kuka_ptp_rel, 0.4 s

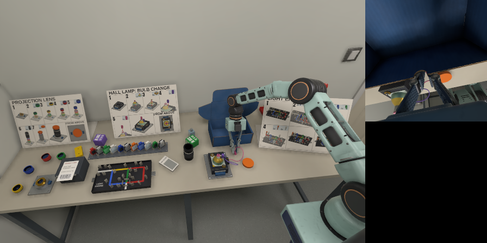R joints -6 64 24 71 -13 70 28, 498 206 29, -40 2 -92, -1 -100 -2, 11. Torso joints 440. Base. Camera -171 510 896, 73 -3 -68, -9 -99 -5

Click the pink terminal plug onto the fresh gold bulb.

PTP_REL {A1 4.37, A2 -3.34, A3 4.23, A4 4.17, A5 0.99, A6 -1.84, A7 -8.88}
GRIP(0.4)
